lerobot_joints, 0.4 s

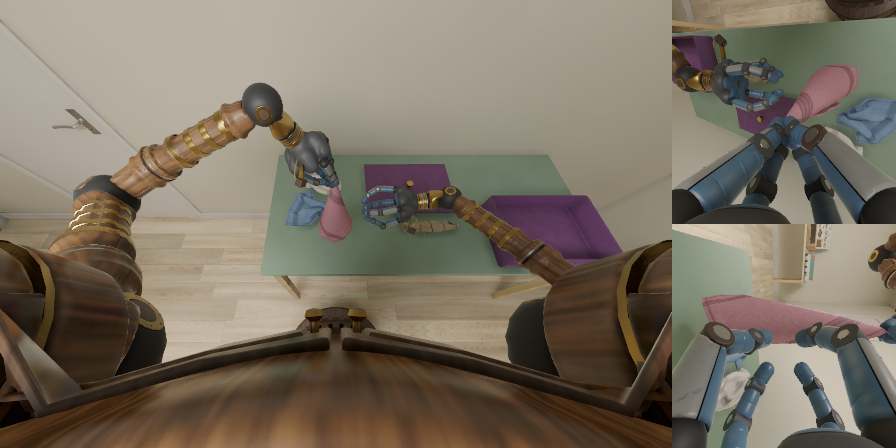R joints 79 54 -113 100 130 -55 -51, 538 -117 1072, 0 97 -25, 70 18 69, 46, tips 0 -33 179, 33 0 179, 0 33 179, -32 0 179. L joints 48 66 -82 126 82 -81 30, 539 10 1242, 0 -50 -87, -71 61 -35, 0, tips 0 10 183, 8 0 183, -3 -6 182, -12 4 181. Torso joints 561. Base. Head 0 62. Camera 101 -1 1786, 47 0 -89, 0 -100 0
{"right_j1.pos": 78.8, "right_j2.pos": 54.1, "right_j3.pos": -113.4, "right_j4.pos": 99.6, "right_j5.pos": 130.3, "right_j6.pos": -55.4, "right_j7.pos": -50.7, "right_grip.pos": 24, "right_thumb_x.pos": 0.0, "right_thumb_y.pos": -33.2, "right_thumb_z.pos": 178.8, "right_index_x.pos": 32.7, "right_index_y.pos": 0.1, "right_index_z.pos": 178.7, "right_middle_x.pos": -0.1, "right_middle_y.pos": 32.9, "right_middle_z.pos": 178.6, "right_ring_x.pos": -32.5, "right_ring_y.pos": 0.1, "right_ring_z.pos": 178.8, "left_j1.pos": 48.0, "left_j2.pos": 65.8, "left_j3.pos": -82.5, "left_j4.pos": 126.3, "left_j5.pos": 81.7, "left_j6.pos": -80.7, "left_j7.pos": 30.0, "left_grip.pos": 0, "left_thumb_x.pos": 0.0, "left_thumb_y.pos": 9.9, "left_thumb_z.pos": 182.9, "left_index_x.pos": 8.2, "left_index_y.pos": -0.2, "left_index_z.pos": 182.8, "left_middle_x.pos": -3.3, "left_middle_y.pos": -6.2, "left_middle_z.pos": 181.9, "left_ring_x.pos": -12.2, "left_ring_y.pos": 3.9, "left_ring_z.pos": 181.0, "t1.pos": 560.5, "forward.pos": 0.0, "left.pos": 0.0, "turn_left.pos": 0.0, "pan.pos": 0.0, "tilt.pos": 62.1}

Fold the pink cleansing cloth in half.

{"right_j1.pos": 80.0, "right_j2.pos": 49.3, "right_j3.pos": -112.9, "right_j4.pos": 91.8, "right_j5.pos": 133.7, "right_j6.pos": -62.0, "right_j7.pos": -58.2, "right_grip.pos": 30, "right_thumb_x.pos": 0.0, "right_thumb_y.pos": -40.0, "right_thumb_z.pos": 178.9, "right_index_x.pos": 39.3, "right_index_y.pos": 0.1, "right_index_z.pos": 178.8, "right_middle_x.pos": 0.0, "right_middle_y.pos": 39.3, "right_middle_z.pos": 178.6, "right_ring_x.pos": -40.1, "right_ring_y.pos": 0.1, "right_ring_z.pos": 178.8, "left_j1.pos": 48.0, "left_j2.pos": 65.8, "left_j3.pos": -82.5, "left_j4.pos": 126.3, "left_j5.pos": 81.7, "left_j6.pos": -80.7, "left_j7.pos": 30.0, "left_grip.pos": 0, "left_thumb_x.pos": 0.0, "left_thumb_y.pos": -19.2, "left_thumb_z.pos": 165.0, "left_index_x.pos": -30.7, "left_index_y.pos": 0.2, "left_index_z.pos": 157.6, "left_middle_x.pos": 0.4, "left_middle_y.pos": 31.7, "left_middle_z.pos": 157.3, "left_ring_x.pos": 22.7, "left_ring_y.pos": 0.0, "left_ring_z.pos": 156.7, "t1.pos": 560.5, "forward.pos": 0.0, "left.pos": 0.1, "turn_left.pos": 0.0, "pan.pos": 0.1, "tilt.pos": 62.1}
